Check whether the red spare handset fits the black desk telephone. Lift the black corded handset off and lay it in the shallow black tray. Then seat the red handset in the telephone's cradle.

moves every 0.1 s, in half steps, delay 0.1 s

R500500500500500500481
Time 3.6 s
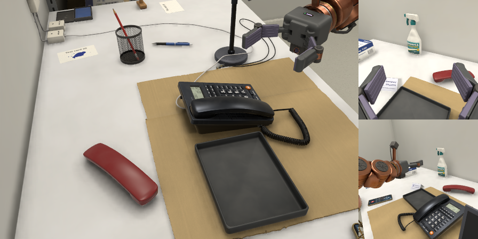C542 R538572369426507433433499574096e631530410

R502502504506494502500
R503506514518488509500
R505512524529480516500
R504516534541474520500
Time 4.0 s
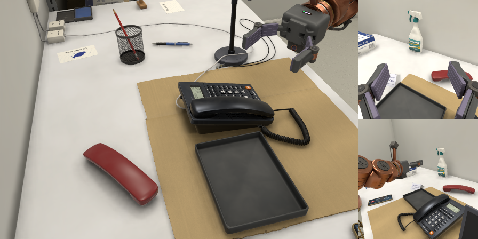C542 R539574372431511428428486567078e627528412

R506516532547468523500
R506516532549466525500
R504522530551466525500
R505524526551466525500
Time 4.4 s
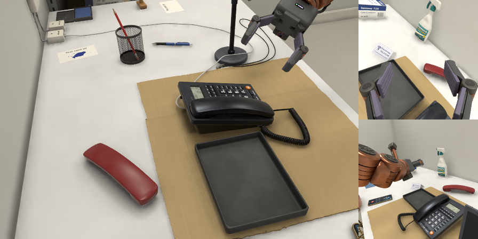C542 R540577379447528420420453537077e617523413

R505522526549466525500
R505522526549466525500
R505524524551466525500
R503524522551466525500
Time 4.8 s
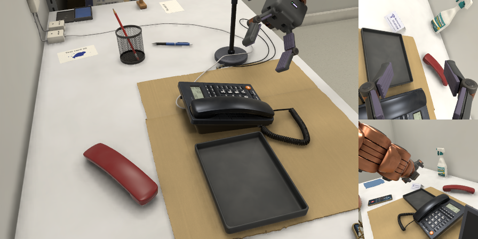C542 R541583386461552424429431490077e610519411

R505526522551466523500
R505528520551466523500
R503526520551466525500
R501526522549466525500
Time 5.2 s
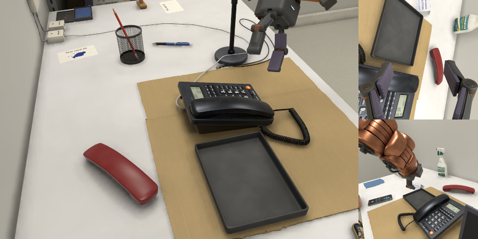C542 R542589390468571438450431447077e606513405

R503528518549468523500
R503530518551468523500
R503530518551466525500
R501532520551466525500
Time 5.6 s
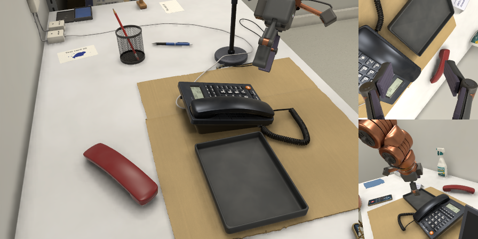C542 R542596395467585458479450416077e607509399

R503532516551468525500
R501534516551468525500
R501536514549468523500
R501536514547470523500
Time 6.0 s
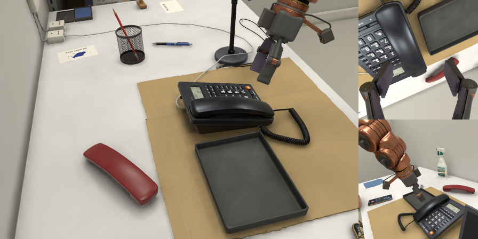C542 R542603398460589478505479402077e611508394

R501532512537478518500
R502530508523486511500
R500520506514494507500
hold
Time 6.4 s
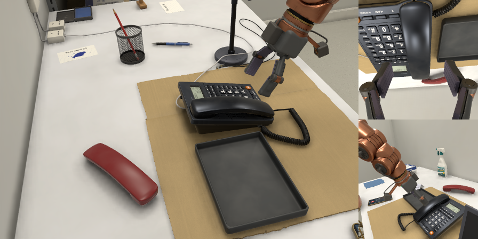C542 R542608400453588491519499402077e613511393

hold
R498502500
R484508495
R466518492500498500500
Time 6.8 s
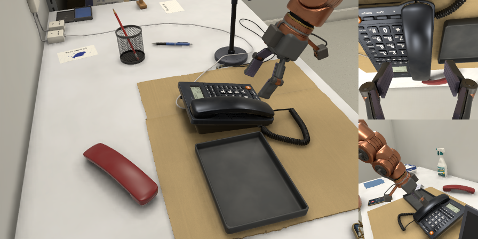C542 R540610399453588491518500402077e612511393

R455530487
R453538487
R462536492500500500500
R476532497
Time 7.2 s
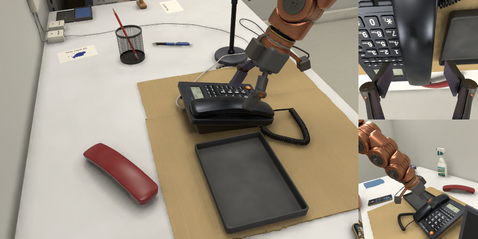C542 R531618397453588490520500402077e602518393

R486524497
R488518497
R492510500
hold
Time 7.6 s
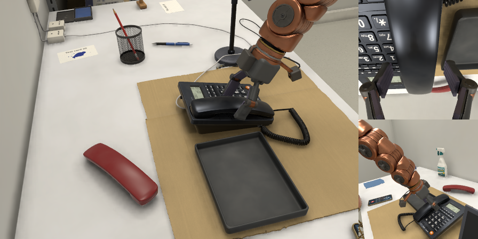C542 R529621397453588490520500402077e598521394

hold
R500500500500500500460
R500500500500500500460
R500500500500500500460
R500500500500500500460
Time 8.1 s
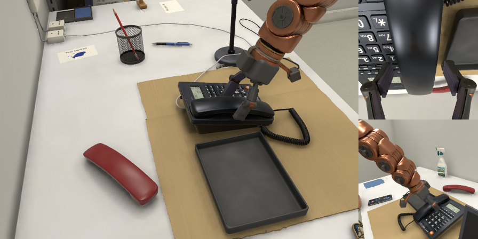C542 R529621397453588490519500402065e598521394

R500500500500500500460
R500498500500500500460
R500498500500500500460
R500500500500500500490
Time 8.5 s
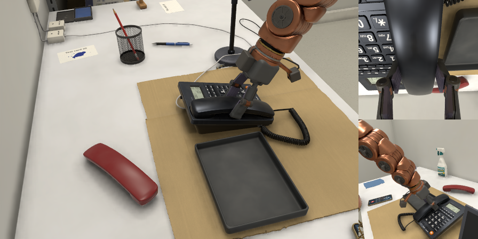C542 R529621397453588490519500402048e598521394

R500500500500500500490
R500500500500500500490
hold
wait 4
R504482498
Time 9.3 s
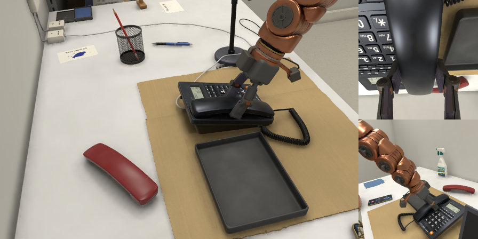C542 R529621397453588490519500402047e598521394

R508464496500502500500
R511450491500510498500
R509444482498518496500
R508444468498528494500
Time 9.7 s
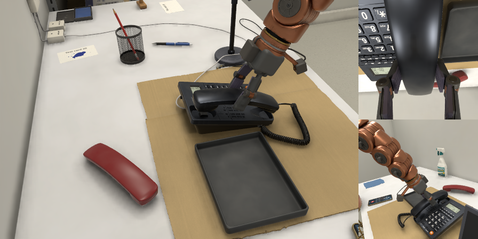C542 R531612395454588494512499401049e601512387

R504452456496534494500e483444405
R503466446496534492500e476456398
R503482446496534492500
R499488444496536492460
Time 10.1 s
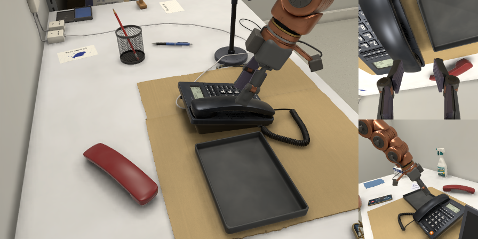C542 R532604384458591504486498401040e597503366

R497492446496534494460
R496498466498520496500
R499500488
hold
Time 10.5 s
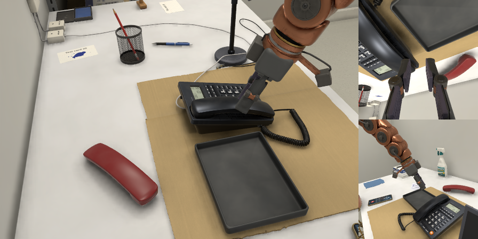C542 R532603377462592509470497405014e593501353

R500500500500500500500
R500500500500500500540
R502502508500496500540
R505506522502490502540
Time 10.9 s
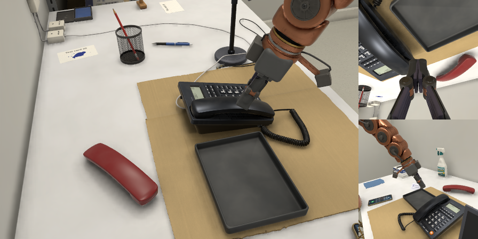C542 R532603377462592509471497404005e593501354

R508508537502482504540
R512510545502474506540
R511512551502470506540
R509512551502468506540
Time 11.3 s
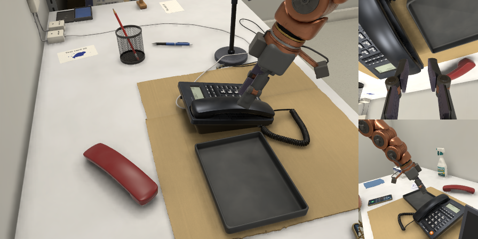C542 R534605386458591502489497401039e599504370

R505516548504468506538
R503522546504468506500
R496536536502472506500
R489550523502476506500
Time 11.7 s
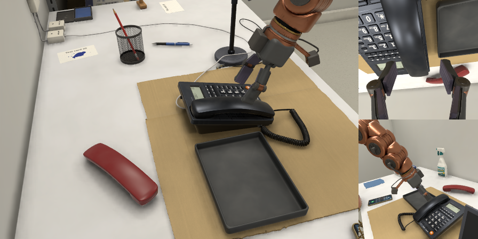C542 R534610396454588494512499401074e603511388

R481548509502484504500
R482536501
R484528497
R488522499
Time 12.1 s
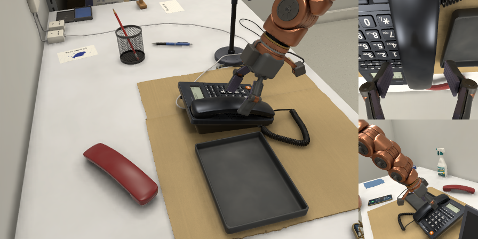C542 R530620397453588491519500402077e600519393

R492514500
hold
hold
R498500500500500500460
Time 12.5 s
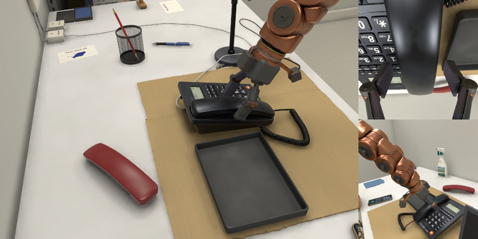C542 R530621397453588491519500402077e599521393

R498500500500500500460
R500500500500500500460
R502500500500500500460
R500500500500500500460
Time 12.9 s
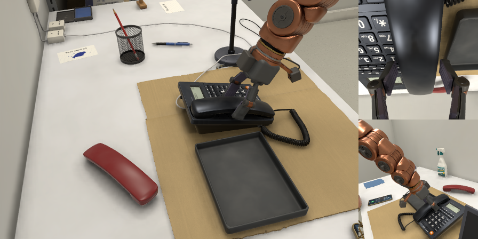C542 R530621397453588491519500402056e598521394

R500500500500500500460
R500500500500500500460
R500500500500500500490
R500500500500500500490
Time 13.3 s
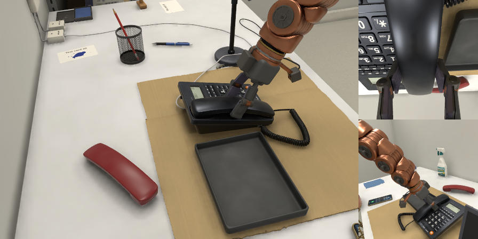C542 R530621397453588491519500402048e599521394

R500500500500500500490
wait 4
R502484498
R506466496500502500500
R509448490500510498500
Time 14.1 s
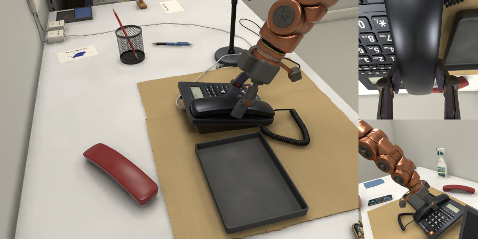C542 R530619397453588491519500402047e600518392

R509442482498520496500
R508444468496528494500
R506452456496532492500
R505466448496534492500
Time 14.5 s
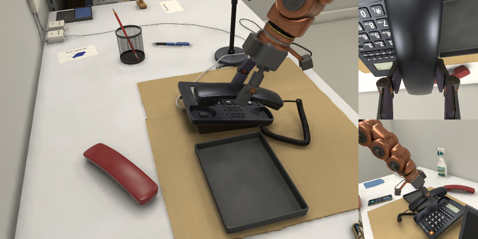C542 R532607392455589498502498400047e600506377

R503480444496534492500
R499488444496536492500
R495492444498536494500
R495500444498534494500
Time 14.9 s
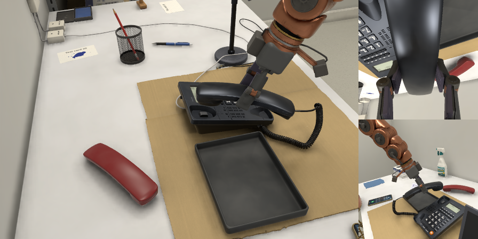C542 R532603380461592507475497403047e594501355

R495506444496534492500
R495514444496534492500
R495520446496536494500
R495526446496536494500
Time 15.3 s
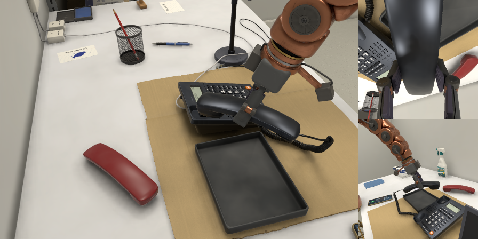C542 R531606366469594516448498415047e588504334

R495534448496534492500
R495542454496532492500
R496548466496530494500
R499544478496522496500
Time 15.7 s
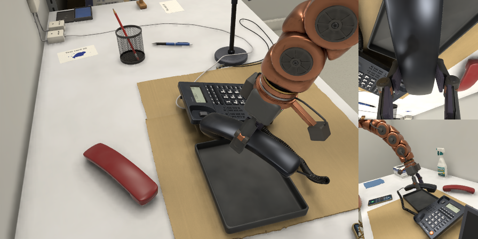C542 R530615356479596521428500430047e581514320

R499536488498512498500
R498520496
hold
hold
